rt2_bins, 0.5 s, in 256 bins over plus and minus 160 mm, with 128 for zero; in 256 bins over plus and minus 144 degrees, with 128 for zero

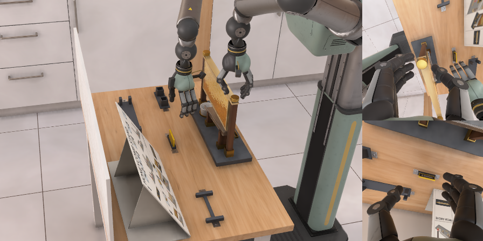R 536 -59 158, 7 -1 -100, -31 95 -3, 85, tips 0 -52 145, 23 50 147, 0 51 147, -23 51 146. L 392 112 313, -5 2 -100, 94 -35 -5, 37, tips 0 28 145, 23 -26 147, 0 -26 146, -23 -26 146. Base. Camera 986 1497 1266, -23 -78 -59, -97 26 3

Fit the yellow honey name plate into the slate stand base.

0 148 149 71 130 126 113 82 128 128 128 128 128 128 128 128 128 128 128 128 128 128 128 128 128 128 181 128 128 128 128 128 128 128 128 128 128 128 128 128 128 128
